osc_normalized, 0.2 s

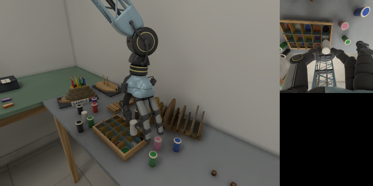R 631 -82 138, -16 -2 -99, -13 -99 4, 25, tips 0 -26 176, 30 101 174, 0 22 178, -30 96 176. Base. Camera 291 -358 477, 72 53 -45, 60 -80 2

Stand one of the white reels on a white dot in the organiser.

[-0.002, 0.002, -0.016, 0.006, -0.003, -0.007, 0.87, 0.000, 0.000, 0.000, 0.000, 0.000, 0.000, 0.000, 0.000, 0.000, 0.000, 0.000, 0.000, 0.000, 0.000, 0.000]
